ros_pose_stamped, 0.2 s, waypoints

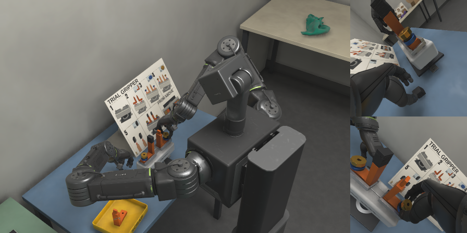R 437 -57 904, -2 -1 -100, 98 21 -2, 27, tips 13 19 105, 19 59 105, 5 58 105, -8 35 48, -18 34 43. L 480 139 813, 0 0 -100, -17 98 0, 27, tips 12 -20 104, 20 -59 106, 5 -59 105, -8 -34 55, -18 -33 50. Base. Camera -456 753 2035, 55 -53 -65, -70 -71 -1
right_pose: {position: {x: 0.4370, y: -0.0572, z: 0.9044}, orientation: {x: -0.628, y: -0.778, z: 0.008, w: 0.004}}
right_gripper: {position: 0.0271}
right_thumb: {thumb_x: 0.0132, thumb_y: 0.0192, thumb_z: 0.1045}
right_index: {index_x: 0.0193, index_y: 0.0594, index_z: 0.1049}
right_middle: {middle_x: 0.0049, middle_y: 0.0584, middle_z: 0.1047}
right_ring: {ring_x: -0.0077, ring_y: 0.0350, ring_z: 0.0477}
right_little: {little_x: -0.0184, little_y: 0.0343, little_z: 0.0429}
left_pose: {position: {x: 0.4797, y: 0.1394, z: 0.8134}, orientation: {x: -0.087, y: 0.996, z: -0.001, w: 0.002}}
left_gripper: {position: 0.0266}
left_thumb: {thumb_x: 0.0121, thumb_y: -0.0198, thumb_z: 0.1045}
left_index: {index_x: 0.0204, index_y: -0.0588, index_z: 0.1057}
left_middle: {middle_x: 0.0052, middle_y: -0.0592, middle_z: 0.1053}
left_ring: {ring_x: -0.0083, ring_y: -0.0339, ring_z: 0.0553}
left_little: {little_x: -0.0180, little_y: -0.0329, little_z: 0.0504}
base: {forward: 0.0000, left: 0.0000, turn_left: 0.000}

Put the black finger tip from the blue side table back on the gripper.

right_pose: {position: {x: 0.4370, y: -0.0595, z: 0.9046}, orientation: {x: -0.385, y: -0.923, z: 0.005, w: 0.001}}
right_gripper: {position: 0.0275}
right_thumb: {thumb_x: 0.0131, thumb_y: 0.0193, thumb_z: 0.1046}
right_index: {index_x: 0.0192, index_y: 0.0585, index_z: 0.1044}
right_middle: {middle_x: 0.0049, middle_y: 0.0585, middle_z: 0.1047}
right_ring: {ring_x: -0.0082, ring_y: 0.0350, ring_z: 0.0486}
right_little: {little_x: -0.0183, little_y: 0.0343, little_z: 0.0439}
left_pose: {position: {x: 0.4799, y: 0.1391, z: 0.8133}, orientation: {x: -0.087, y: 0.996, z: -0.001, w: 0.002}}
left_gripper: {position: 0.0267}
left_thumb: {thumb_x: 0.0122, thumb_y: -0.0197, thumb_z: 0.1045}
left_index: {index_x: 0.0204, index_y: -0.0587, index_z: 0.1058}
left_middle: {middle_x: 0.0052, middle_y: -0.0593, middle_z: 0.1053}
left_ring: {ring_x: -0.0083, ring_y: -0.0339, ring_z: 0.0551}
left_little: {little_x: -0.0178, little_y: -0.0329, little_z: 0.0505}
base: {forward: 0.0001, left: 0.0000, turn_left: 0.000}
